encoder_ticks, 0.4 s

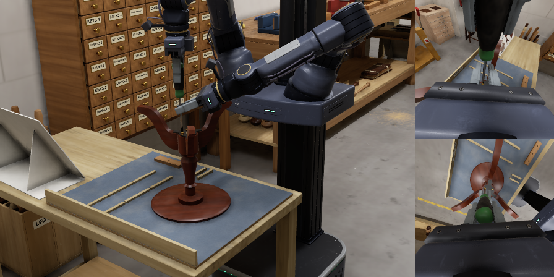R joints -42 55 -35 52 9 85 79, 566 -2 424, 0 -1 -100, -88 -47 0, 31. L joints 29 54 45 102 41 10 -114, 565 -2 327, 42 -80 -42, -89 -46 0, 16. Torso joints 578. Base. Camera 1725 1027 848, -72 -58 -37, -62 79 -3
1569,2674,1649,2642,2148,3016,2947,31,2378,2665,2562,3211,2514,2157,747,16,578,0,0,2048

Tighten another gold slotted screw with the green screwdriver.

1527,2703,1533,2648,2245,3022,3489,2,2379,2666,2562,3210,2514,2156,746,16,578,0,0,2048
